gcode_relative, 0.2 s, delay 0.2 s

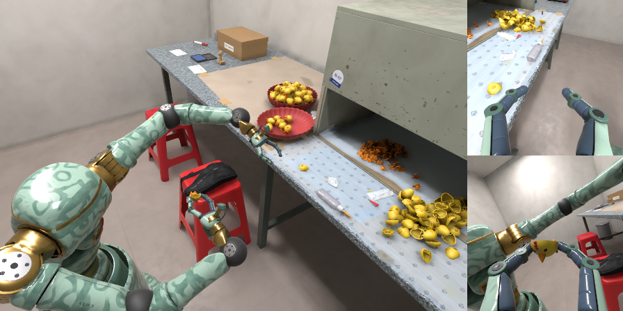R 383 127 859, -75 62 24, 55 77 -32, 24, tips 0 -18 96, 0 17 97. L 564 354 852, 76 -42 -50, -48 -88 0, 38, tips 0 25 96, 0 -25 97. Camera 610 -350 1411, -19 76 -62, 97 24 -1

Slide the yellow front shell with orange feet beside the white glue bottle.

T1 G91 G1 X0.0 Y0.0 Z0.0 A0.0 B0.0 C0.0 S8.7
T2 G91 G1 X-31.4 Y-26.4 Z4.6 A-0.7 B-2.2 C-7.4 S37.9
